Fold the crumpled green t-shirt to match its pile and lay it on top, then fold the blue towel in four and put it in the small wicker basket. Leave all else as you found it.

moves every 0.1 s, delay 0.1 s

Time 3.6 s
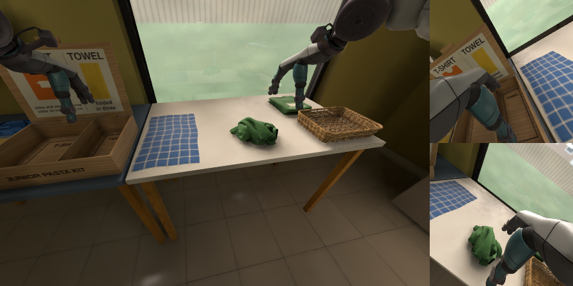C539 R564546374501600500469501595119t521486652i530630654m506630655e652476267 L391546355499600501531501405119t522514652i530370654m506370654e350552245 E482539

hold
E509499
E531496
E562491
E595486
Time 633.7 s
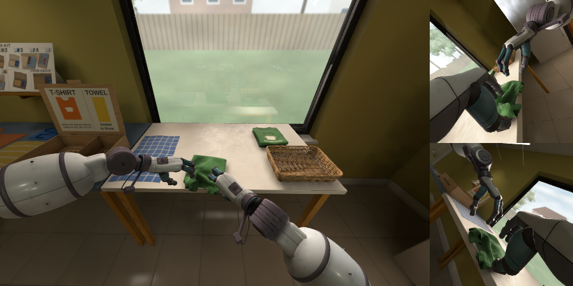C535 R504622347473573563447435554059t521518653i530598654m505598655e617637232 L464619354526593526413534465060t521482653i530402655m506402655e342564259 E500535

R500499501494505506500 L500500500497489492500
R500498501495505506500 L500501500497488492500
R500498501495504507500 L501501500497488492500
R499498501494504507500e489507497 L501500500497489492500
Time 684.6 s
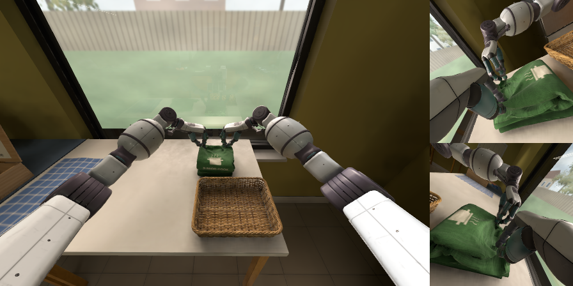C535 R518618416476597505405476520009t520544652i532573656m504574656e598584309 L482618417526596507406526477000t519451653i533436655m506442652e403588308 E500535

R500500496499500497500t501488500i499511499
R500500496500500497500t501496500i499504499m501506500
R500499496500499498500
R500499496499499498500
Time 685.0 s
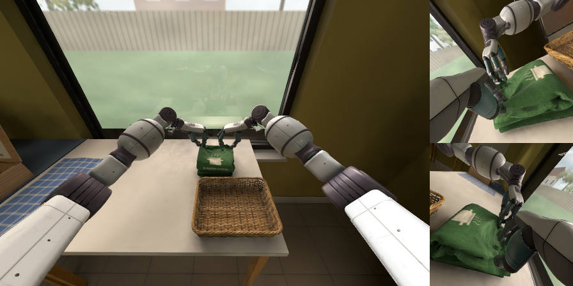C535 R518618414480598505404480520039t520528653i531587655m505587655e599583309 L482618417526596507406526477000t519451653i533436655m506442652e404588309 E500535

R500501496499499498500i499500500
R499503495499499498500
R499504494500499498500t501501501i499499500
R499504495500499498500
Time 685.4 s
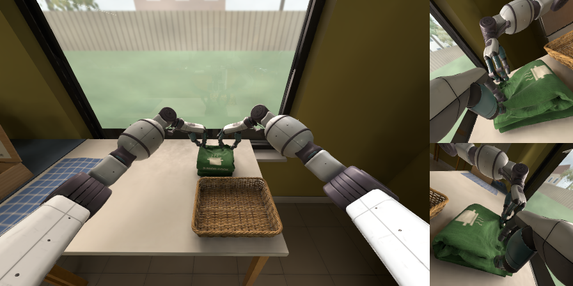C535 R518619412483598503403483519039t521528653i530588655m505587655e600583309 L482618417526596507406526477000t519451653i533436655m506442652e403588308 E500535

R500503497
hold
hold
hold
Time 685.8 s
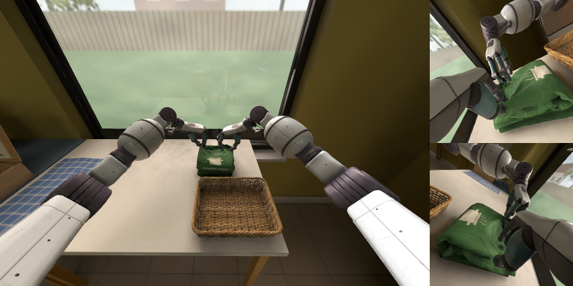C535 R518620411484599503403484518038t521529654i530587655m505587655e600583309 L482618417526596507406526477000t519451653i533436655m506442652e403588309 E500535

R499504500500500499500
R499508499
R499510499
R500510500500500499500
R500509500
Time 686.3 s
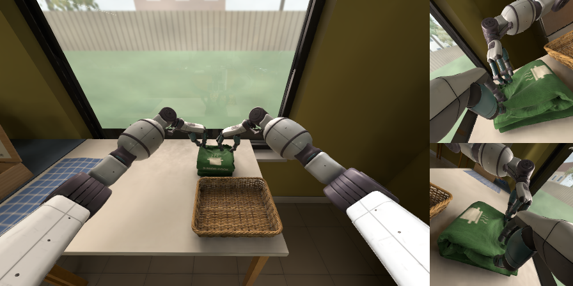C535 R518623411485599503403485518038t521529654i530587655m505587655e599585309 L482618417526596507406526477000t519451653i533436655m506442652e403588309 E500535

R499509500
Re501498501
R500502500
hold
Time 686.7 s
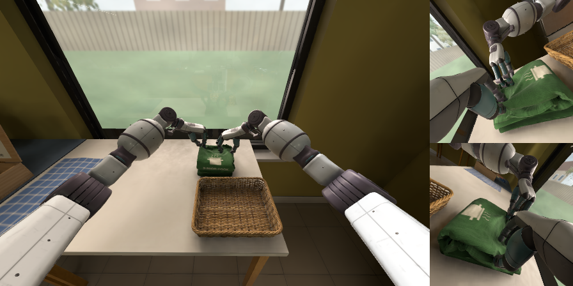C535 R517626411486599503403486518038t521529654i530587655m505587655e600584309 L482618417526596507406526477000t519451653i533436655m506442652e403588309 E500535

Rt500500499
hold
R500501500
hold
Rt500501500i500497500m500496499
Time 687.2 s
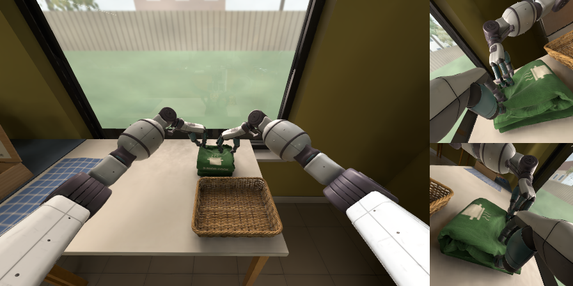C535 R518626411486599503403486518038t521529653i530587655m505587655e600585309 L482618417526596507406526477000t519451653i533436655m506442652e403588309 E500535

Rt500504501i500495500m500494500
Ri500495500
Rt500504500i500494500m500495500
Rt500506500i500494500m500494500
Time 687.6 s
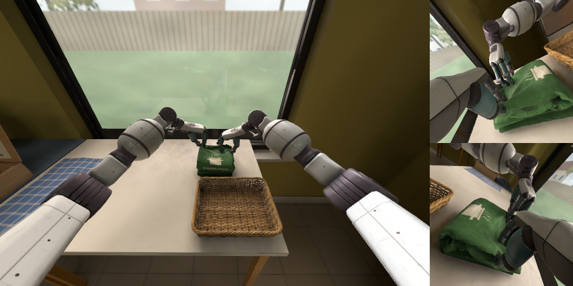C535 R518626411486599503403486518030t521531654i530582655m505582655e600585309 L482618417526596507406526477000t519451653i533436655m506442652e403588309 E500535

Rt500506500i500494500m500494500
Ri500494500m500494500
Rt500506500i500494500m500494500
Rt500506499i500494499m500493499
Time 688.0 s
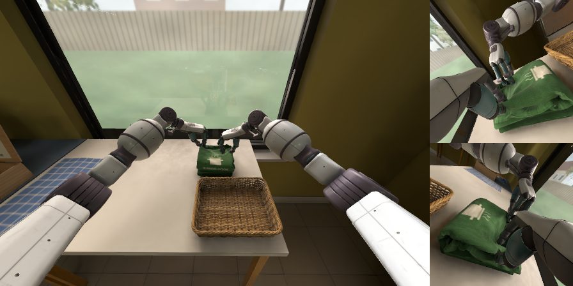C535 R518626411486599503403486518019t521536654i530575655m505575655e600585309 L482618417526596507406526477000t519451653i533436655m506442652e403588309 E500535

Rt500507499i500493499m500493499
Rt500506500i500494500m500494500
Rt500505500m500495500
Rt500505500i500494500m500494500
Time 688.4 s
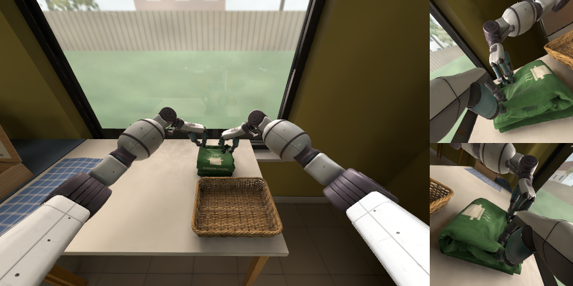C535 R518626411486599503403486518005t521542654i530569655m505567655e600585309 L482618417526596507406526477000t519451653i533436655m506442652e403588309 E500535

Rt500507499i500493499m501493499
Rt500507499i500492498
Rt500505499i500495499m501497499
Rt501516495i500489496m500494497
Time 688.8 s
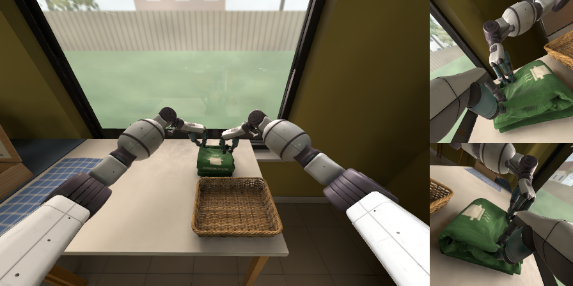C535 R517626411486599503403486518002t521543654i530566656m506564656e600585309 L482618417526596507406526477000t519451653i533436655m506442652e404588309 E500535

Rt503525491i499482493m500491495
Rt503531488i499479491m501489494
hold
hold
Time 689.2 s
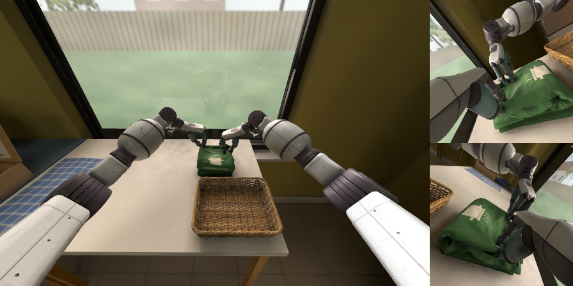C535 R517626411486599503403486518000t522544654i537563655m506564656e600585309 L482618417526596507406526477000t519451653i533436655m506442652e404588309 E500535

R500502500i492484492
Ri491485493 L500500500
hold
Ri498481492
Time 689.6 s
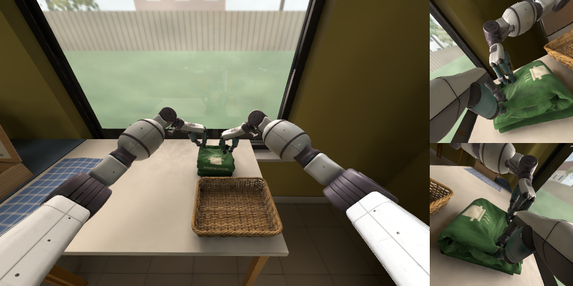C535 R517626411486599503403486518000t520544654i530564655m507564656e600585309 L482618417526596507406526477000t519451653i533436655m506442652e403588309 E500535

hold
hold
R499502501
hold
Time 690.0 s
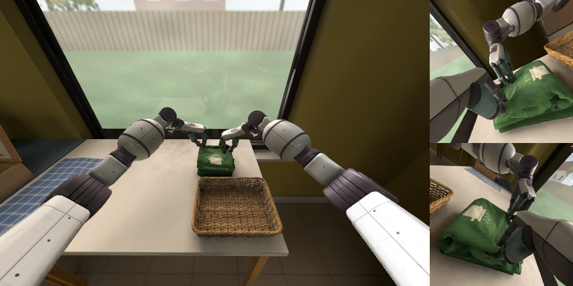C535 R517626411486599503403486518000t519544654i525564655m507564655e599585309 L482618417526596507406526477000t519451653i533436655m506442652e403588309 E500535

hold
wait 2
R500499501
R500496503500500501500
R501492504500500503500
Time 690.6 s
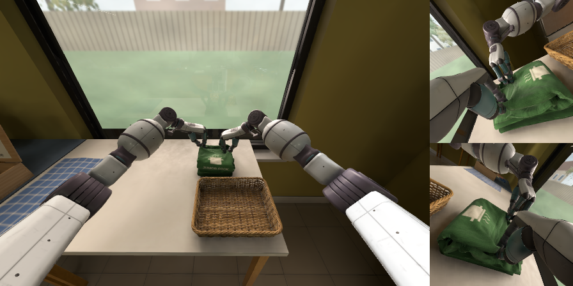C535 R517625411486599503403485518000t519544654i525564655m507564655e599584309 L482618417526596507406526477000t519451653i533436655m506442652e403588309 E500535

R501489505500501504500
R501488505501501504500
R501488505501501504500
R501490504
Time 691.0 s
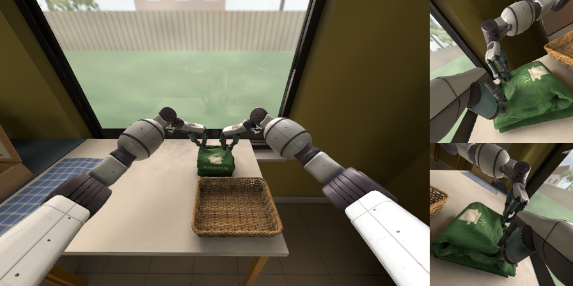C535 R517621413480598504404480519000t519544654i525564655m507564655e599584309 L482618417526596507406526477000t519451653i533436655m506442652e403588308 E500535

R501493503500500502500
R500497502
hold
hold
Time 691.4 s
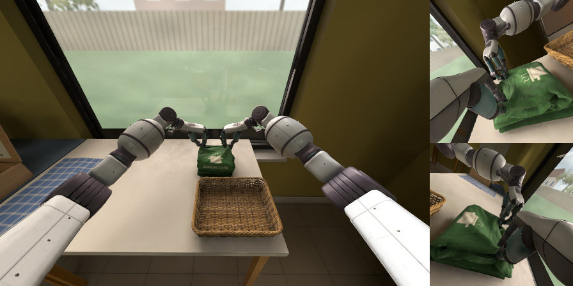C535 R517619414478597504404478519000t519544654i525564655m507564655e599584309 L482618417526596507406526477000t519451653i533436655m506442652e403588308 E500535

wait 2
R501500500t505526490i503483493m500492495
R502501500t504512496i503497498m499503498
R503501500t503495499i504513500m499512500
R503501500t502488500i503518500m500517500
R502501500t502485500i503518499m500516499
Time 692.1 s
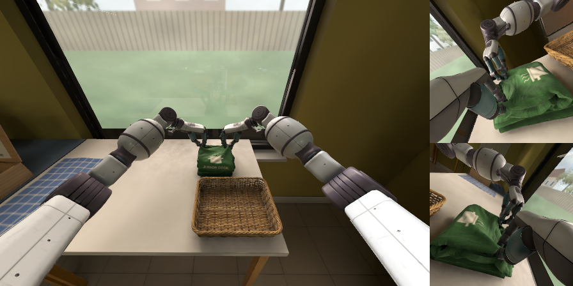C535 R518619414478597504404478519006t521544653i528570655m506571655e599584309 L482618417526596507406526477000t519451653i533436655m506442652e403588308 E500535

R502502500t500490500m500509499
R502501500t500497500i500503500m500503500
R502501500
hold
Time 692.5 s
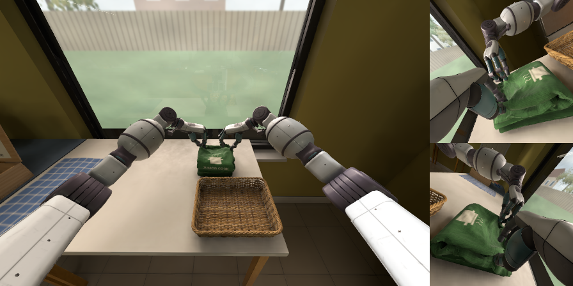C535 R519619414478597504404478519032t521532653i530584654m506583654e599584309 L482618417526596507406526477000t519451653i533436655m506442652e403588308 E500535

R501501500
hold
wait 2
R500502499500500499500t500499500i500501500m500502500
R499505498t500498500i500503500m500503500
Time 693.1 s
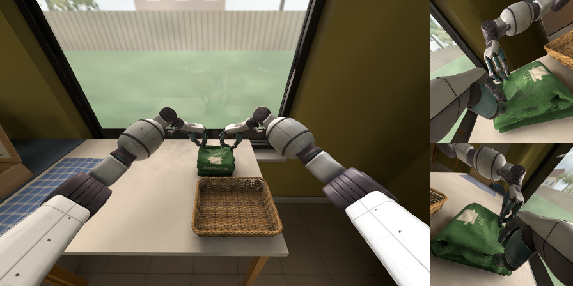C535 R520620414478597504404478519031t521532653i530583655m506583654e599584309 L482618417526596507406526477000t519451653i533436655m506442652e403588308 E500535

R499507498500500499500
R499507498500500498500t500498500
R499506498
R499506499500500499500
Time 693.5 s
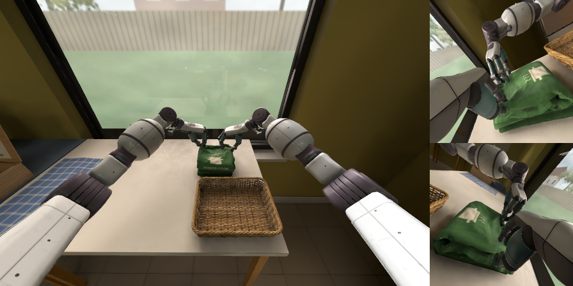C535 R519622414480598504404480519035t521530653i530586655m506586654e599585308 L482618417526596507406526477000t519451653i533436655m506442652e403588308 E500535

R500504499
hold
hold
hold
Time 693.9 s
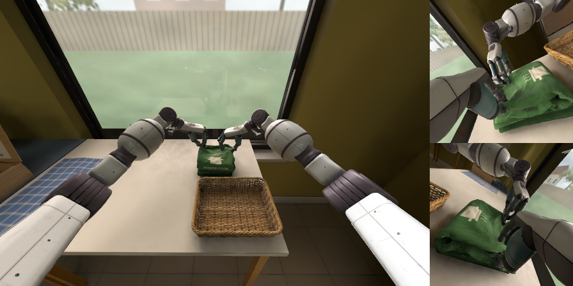C535 R519624413481598504404481519036t521530653i530586655m506586654e600586308 L482618417526596507406526477000t519451653i533436655m506442652e403588308 E500535

Rt500502500i500498500m500498500
Rt500505500i500495500m500495500
Rt500505500m500495500
R499500500t500505500i500495500m500495500
Rt500504500i500495500m500495500
Rt500504500i500495500m500495500
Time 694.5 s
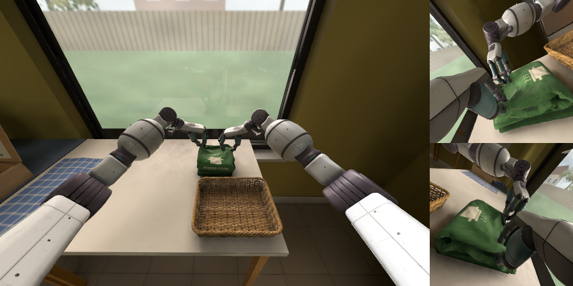C535 R519624413481598504404481519023t521536653i530580655m506580655e599586308 L482618417526596507406526477000t519451653i533436655m506442652e403588308 E500535

Rt500504500i500495500m500495500
Rt500504500i500495500m500495500
Rt500504500i500495500m500495500
Rt500504500i500494500m500495500
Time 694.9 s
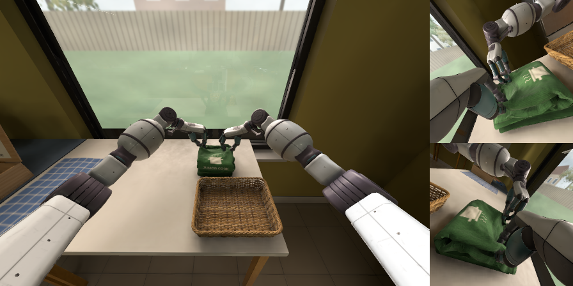C535 R519624413481598504404481519013t522541653i530574655m506573655e599586308 L482618417526596507406526477000t519451653i533436655m506442652e403588308 E500535

Rt500505500i500494500m500495500
Rt500505500i500494500m500494500
Rt500505500i500493500m500494500
Rt500505500i500493500m500494500
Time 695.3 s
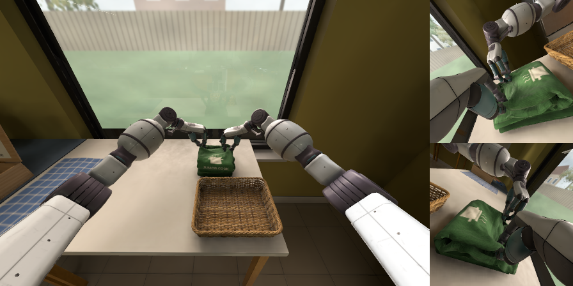C535 R519624413481598504404481519003t522545654i530569656m506567655e599586308 L482618417526596507406526477000t519451653i533436655m506442652e403588308 E500535

Rt500506499i500492498m500494499
Rt500504499i500494498m500498499
Rt501515495i500489496m501494497
Rt502526491i499484494m501492496
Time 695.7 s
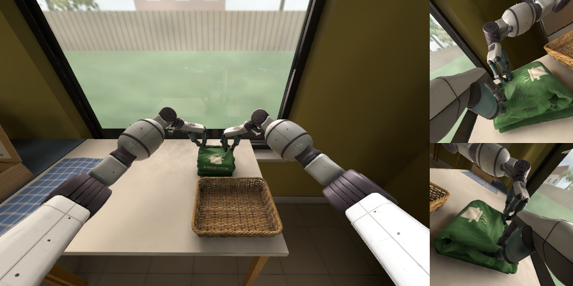C535 R519624413481598504404480519001t522542655i530563655m506565655e599586308 L482618417526596507406526477000t519451653i533436655m506442652e404588308 E500535

Rt503533488i499480492m501489495
hold
R500501500
hold
hold
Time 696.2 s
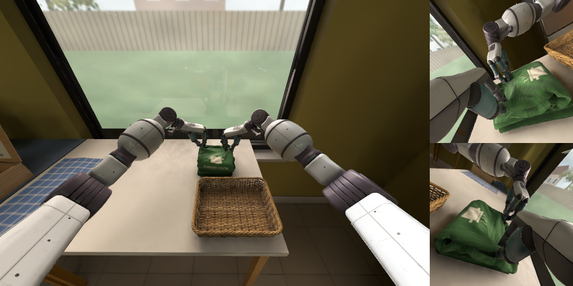C535 R519624413481598504404481519000t520544654i525564655m506564655e599586308 L482618417526596507406526477000t519451653i533436655m506442652e403588309 E500535

R499500501
hold
R499500500
hold
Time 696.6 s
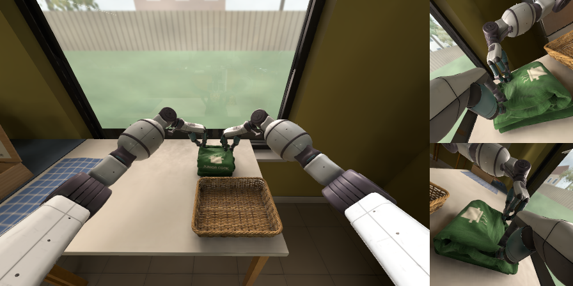C535 R518624413481598504404481519000t520544654i525564655m506564655e599586308 L482618417526596507406526477000t519451653i533436655m506442652e404588308 E500535

R499501500
hold
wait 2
R499500500
hold
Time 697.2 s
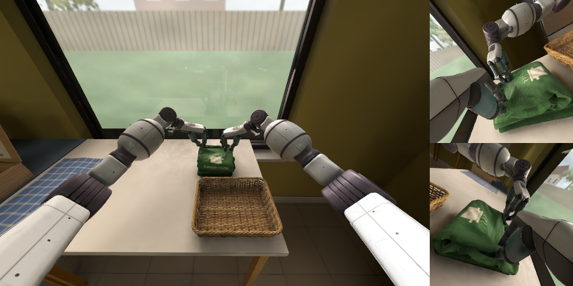C535 R518624413481598504404481519000t520544654i525564655m506564655e599586308 L482618417526596507406526477000t519451653i533436655m506442652e403588308 E500535

hold
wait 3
R501497502
R501493503500501501500
R500491504500501502500
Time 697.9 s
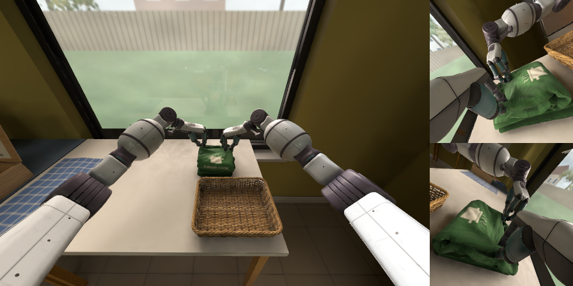C535 R518623414480598504404480520000t520544654i525564655m506564655e599585309 L482618417526596507406526477000t519451653i533436655m506442652e403588308 E500535

R501491504500501503500
R501491504501501503500
R500492503501501502500
R500495502
